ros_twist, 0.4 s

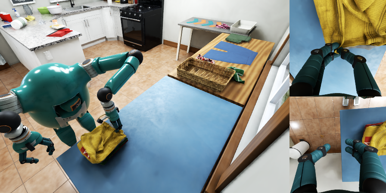R 382 -227 979, 0 0 -100, -2 100 0, 37, tips 0 -28 145, 12 27 146, -12 27 146. L 461 110 897, 17 -1 -99, -98 9 -17, 0, tips 0 6 146, 12 -5 148, -12 1 145. Base. Camera 924 -130 1574, -52 54 -66, 74 68 -3

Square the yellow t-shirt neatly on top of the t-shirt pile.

right_twist: {linear: {x: 0.000, y: 0.000, z: 0.000}, angular: {x: 0.00, y: 0.00, z: 0.00}}
right_gripper: {position: 0.037}
right_thumb: {thumb_x: 0.000, thumb_y: 0.000, thumb_z: 0.000}
right_index: {index_x: 0.000, index_y: 0.000, index_z: 0.000}
right_middle: {middle_x: 0.000, middle_y: 0.000, middle_z: 0.000}
left_twist: {linear: {x: -0.028, y: 0.013, z: -0.033}, angular: {x: -0.02, y: -0.16, z: -0.07}}
left_gripper: {position: 0.000}
left_thumb: {thumb_x: 0.000, thumb_y: 0.000, thumb_z: 0.000}
left_index: {index_x: 0.000, index_y: 0.000, index_z: 0.000}
left_middle: {middle_x: 0.000, middle_y: 0.000, middle_z: 0.000}
cmd_vel: {linear: {x: 0.000, y: 0.000}, angular: {z: 0.000}}
